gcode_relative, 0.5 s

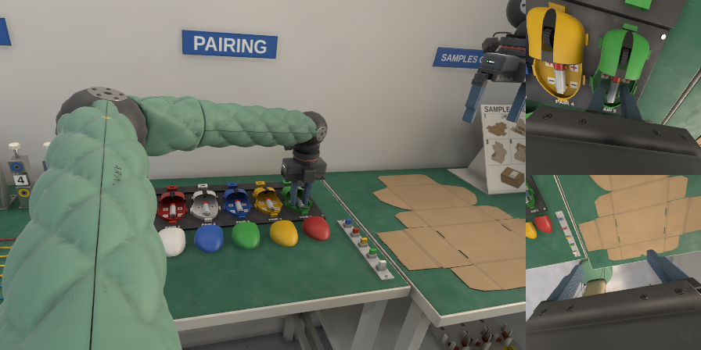R 644 -439 332, 0 0 -100, 0 -100 0, 110. L 855 -128 26, 0 0 -100, -4 -100 0, 25. Base. Camera 123 217 494, 85 -27 -45, -26 -96 8

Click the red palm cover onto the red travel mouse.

T2 G91 G1 X-18.1 Y-0.6 Z29.6 A0.0 B0.0 C-0.3 S24.7
